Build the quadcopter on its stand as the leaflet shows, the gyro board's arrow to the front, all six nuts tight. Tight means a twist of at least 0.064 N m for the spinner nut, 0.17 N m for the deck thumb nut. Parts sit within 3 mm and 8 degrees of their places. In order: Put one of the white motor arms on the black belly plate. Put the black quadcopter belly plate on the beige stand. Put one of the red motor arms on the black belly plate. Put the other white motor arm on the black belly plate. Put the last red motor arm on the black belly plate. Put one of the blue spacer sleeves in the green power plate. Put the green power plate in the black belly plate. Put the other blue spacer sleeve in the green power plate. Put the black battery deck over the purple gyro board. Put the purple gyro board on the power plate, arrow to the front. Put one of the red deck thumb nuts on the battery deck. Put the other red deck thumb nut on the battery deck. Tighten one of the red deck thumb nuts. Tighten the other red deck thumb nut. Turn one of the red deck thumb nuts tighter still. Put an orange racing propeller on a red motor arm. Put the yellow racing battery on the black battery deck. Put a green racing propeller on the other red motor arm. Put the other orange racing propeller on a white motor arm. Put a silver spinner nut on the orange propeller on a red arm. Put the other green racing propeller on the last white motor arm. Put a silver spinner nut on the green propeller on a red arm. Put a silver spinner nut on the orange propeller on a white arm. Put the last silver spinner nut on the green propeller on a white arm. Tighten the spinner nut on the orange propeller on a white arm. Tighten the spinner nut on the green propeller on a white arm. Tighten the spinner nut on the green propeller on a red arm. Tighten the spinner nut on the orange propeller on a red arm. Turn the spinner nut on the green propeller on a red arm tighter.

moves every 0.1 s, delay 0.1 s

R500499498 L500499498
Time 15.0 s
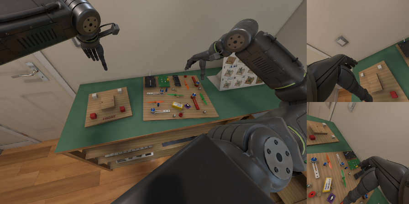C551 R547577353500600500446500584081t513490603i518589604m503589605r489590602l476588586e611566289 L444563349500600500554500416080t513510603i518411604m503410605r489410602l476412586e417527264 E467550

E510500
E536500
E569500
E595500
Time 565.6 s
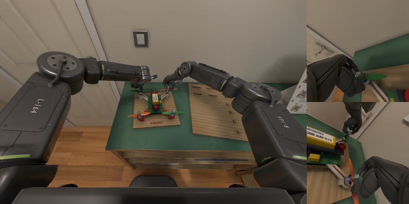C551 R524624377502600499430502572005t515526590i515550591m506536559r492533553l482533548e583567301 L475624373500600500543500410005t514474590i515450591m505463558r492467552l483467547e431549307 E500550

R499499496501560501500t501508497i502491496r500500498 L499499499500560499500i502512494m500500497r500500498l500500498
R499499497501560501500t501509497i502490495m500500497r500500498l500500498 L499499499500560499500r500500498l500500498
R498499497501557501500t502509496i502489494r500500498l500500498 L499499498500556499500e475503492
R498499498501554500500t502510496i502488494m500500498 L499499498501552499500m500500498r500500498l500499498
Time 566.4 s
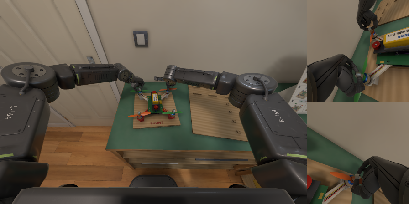C551 R524624376500600500528500596006t513526590i516552591m506537556r492533550l482533546e575563305 L476624373498600499425498434005t515474590i515450592m506463553r492467548l482466544e415558302 E500550

R500500499500457500500t500497500i499502500m500500501 L500500499500553498500t501491496i502509495
R500500499500443500500t500497500i500503500e526500490 L500500498500537498500t500498499i501503499m500501500
R500499499500438500500 L500500498500514498500t500501500i499500500r500501501l500501501
R500498500500438501500 L499500498500484499500t499502500i499499500e490493496
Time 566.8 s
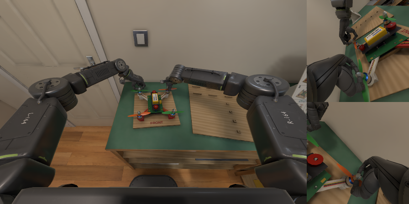C551 R523624376501600498470502595010t513523590i515555591m506537557r492533551l482533546e582562302 L476623373499600500403500475005t515474590i516449592m506463553r492466548l482466543e420567304 E500550

R499496501501439501500i499502500m500500502r500500501l500500501 L498500499500461500500t499503500i499498500
R499497501501442502500t501500500m500500504r500501503 L498499498500450500500t499503500i500497499
R499499500501445502500l500499502 L499499497501448499500t500504500i500496499e493459498
R499499499501457503500m500500503r500501503l500500501 L500498497501449499500t500502500i500496499e503464501
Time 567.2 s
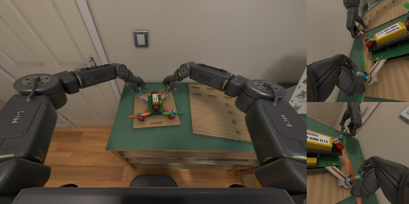C551 R524624377502600499416502554012t514522590i514557592m506536560r492534553l482533547e580569302 L475625373498600500428499430011t514478590i515446592m506463553r492467549l482466544e414558302 E500550

R499499498501475502500t500500501r500500502l500500501 L500498497501448499500m500500503r500500501l500500501
Rl501500501 L500498498500446499500t500499500m500500505r500500503l500501503
R500499498500497500500m500500501l500500502 L501498498501443500500m500500505
L501498499501440500500m500500505r499499504
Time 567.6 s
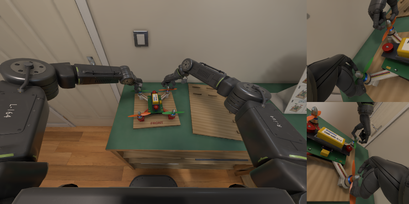C551 R523624376500600500406500533012t514522591i514557592m506536562r492534555l482532549e576571304 L475624372500600499484499401012t514478590i515443591m506464557r492467551l482467547e419551303 E500550

L501498499501439501500m500500504l501500501e541503513
L500499499501438501500m500500503r500499503l501500501e549503513
L500499497500438501500m500500502r500500502l500500501e555504512
L501499496500445501500l500500501e553503508
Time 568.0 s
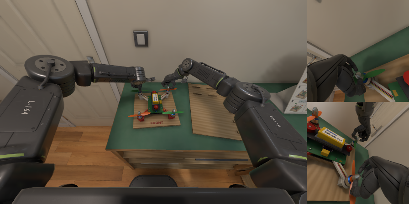C551 R523624377500600499406500533012t514522591i514557592m506536562r492534555l482533550e576571304 L475624373501600500554499416012t514478590i515443591m506464562r492466555l482467548e433551307 E500550

L501499496500464501500l500500502e538504505
Le522504503
hold
hold
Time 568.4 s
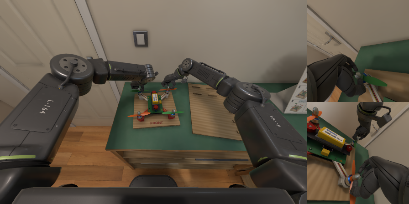C551 R523624376500600500406500533012t514522591i514557592m506536562r492534555l482533550e575571304 L475624372500600500577500436012t514478590i515443591m506464562r492466555l482467550e441551308 E500550

R499499498
Rt500504500i500496500 Lt500496500i500504500
R500499498501501500500t500505500i500495500 L500499499500501500500t500495500
R500499499501502500500 Li500504500
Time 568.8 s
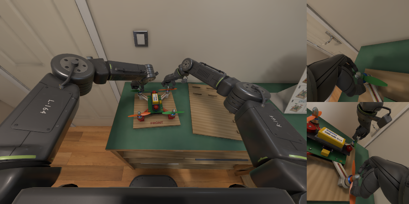C551 R523624376500600500406500534007t514525591i515553592m506536562r492534555l482533550e576571304 L475624372500600500577500436007t514475591i515446591m506464562r492466555l482467550e441551308 E500550

R500499499500502500500t500499500i500495500 L500499499500502500500t500502500i500504500
R499499499500502500500t500497499i500495500 Li500504501
Rt501501498i501497498 L499500499500502500500i500501500
R500500498500509499500t501507496i501493495m500500498r500500498l501501498 L499500499500509500500t501496498i501503498
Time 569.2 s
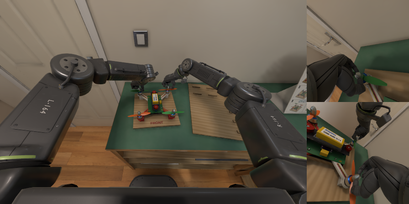C551 R523624377500600500407500536006t514524590i515550591m506536562r492534555l482533550e577571303 L475624372500600500575500434008t514477591i515449592m506464562r492466555l482467550e441551308 E500550

R501499498500528499500t501512495i502490494m500500497 L500499499500527500500t501491496i501507495m500500498r500500498l500500498
R501499498500546500500i502491495r500500497 L500499499500544500500t501487495i502510494m500500497l501500498e466489494
R501499497501556500500t501511496i502489495m500500497l500500498 L499498499500554500500t501489496i502509495r500500497
R500499496501559501500m500500497r500500498 L498499499500557499500t501488495i502511495m500500497l501499498
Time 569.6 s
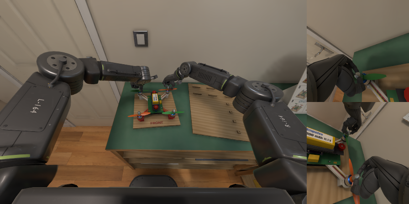C551 R524624377502600499431502572005t514526590i515551591m506536559r492534552l482534548e583566302 L475624373499600500542500409005t515475590i515449591m506464559r492466553l482467548e432548307 E500550

R500499496501560501500t501511495i502488494r499500498l500500498 L499499499500559499500m500500497r500500498e462497490
R499500497501560501500m500500497r499500498l500500498 L499499499500559499500r500500498l500500498
R499499498501558500500e475496510 L499499499500556499500i502511494m500500497r500500498l500500498
R499499498501554500500t501509496i502490495r500500498 L499499499501553499500
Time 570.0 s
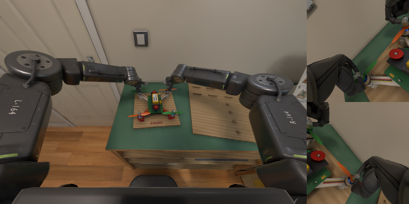C551 R524624376500600499495501600004t514527590i515551592m506537555r491534550l482534545e580561303 L476624373499600498474498403005t515474590i515449591m506464556r492466551l482467546e420547303 E500550

R499499498501539500500t500504498i501495498m500500501r500501500 L499499499501550499500m500500498r500500498l500500498
Rt499500500i500501500r500500501l500500501e484502505 L499499500501549499500e486543496
R499500498500499499500t500499500 L499499500501550499500m500499498r500499498l500499499
R499500499500474499500t500498500i499502500 L499500500501554498500
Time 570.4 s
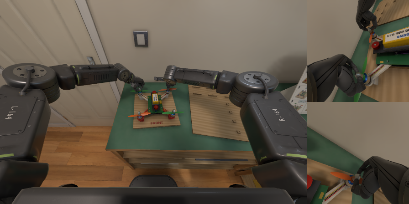C551 R524624376500600500527500596006t513526590i515552592m506536556r492534550l482534546e575562305 L476625373498600499424498435005t516474590i515449592m506463554r492466549l482467544e415559302 E500550

R500500499500454500500t501497501i500502500e522498493 L500500499500550498500t499493497i501507496m500500499
R500499500500442500500t500496500i500503500 L500500498500533498500t499500500i500502499m500501501r500501501l500501500
R500498500500438501500t500498500 L500500498500508498500t500502501i500499500
R500498500501438501500i500503500m500500502r500500501l501500501 L499500498500479499500t500503501
